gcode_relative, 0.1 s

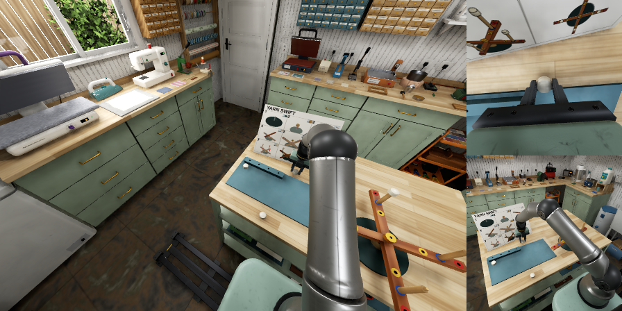R 637 152 36, 0 0 -100, -3 -100 0, 31. Base. Camera 2 190 727, 59 34 -73, 50 -87 0

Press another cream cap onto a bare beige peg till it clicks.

G91 G1 X-11.4 Y-11.7 Z13.1 A0.0 B0.0 C0.0 S20.6
